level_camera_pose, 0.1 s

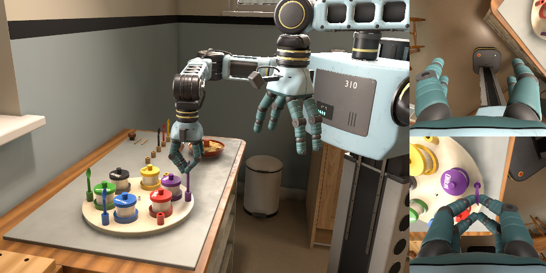R -41 412 930, 0 100 -1, 98 0 -21, 0, tips 19 -9 131, 19 7 131, -19 5 130, -19 -6 130. L 161 227 670, 0 100 0, -46 0 89, 112, tips 19 66 131, 19 -66 131, -19 -66 131, -19 66 131. Base. Camera 561, 1 33 94, 100 -2 0
R490603483500600499598500479000t500500500i500500500m500500500r500500500 L540557418500600500454500589112t500500500i500500500m500500500r500500500 B500500500

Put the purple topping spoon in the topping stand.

R490604483t500513494i500481490m500483490r500516491
